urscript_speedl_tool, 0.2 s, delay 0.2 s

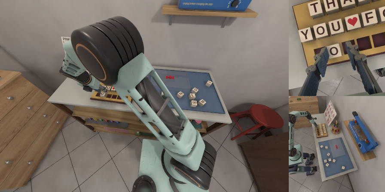R -299 531 431, 5 94 34, 99 0 -15, 43. Base. Camera 1431, 0 81 59, 100 0 0

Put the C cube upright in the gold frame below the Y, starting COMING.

speedl(in_tool([-0.007, 0.263, -0.004, 0.11, -0.21, -0.38]), a=5)
rq_move(175)
set_base([0.000, 0.000, 0.00])
